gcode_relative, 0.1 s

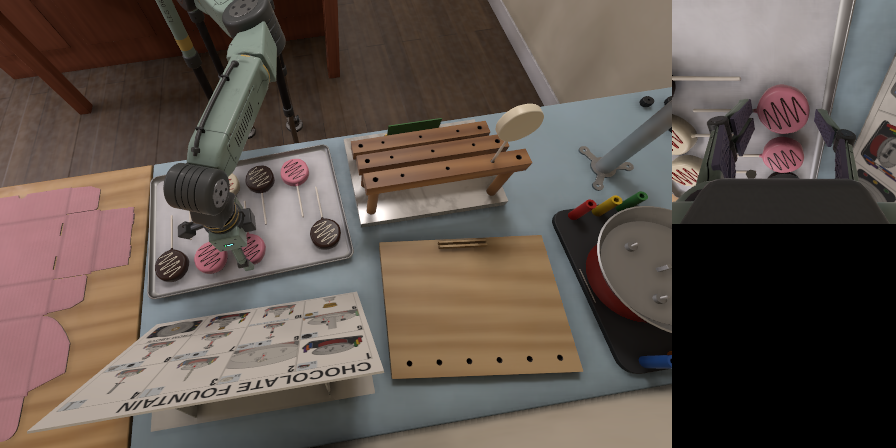R 892 64 39, 0 -1 -100, 100 6 0, 79. Base. Camera 1156 245 694, -40 2 -92, 14 99 -4

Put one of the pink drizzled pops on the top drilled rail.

G91 G1 X0.1 Y-0.2 Z-4.5
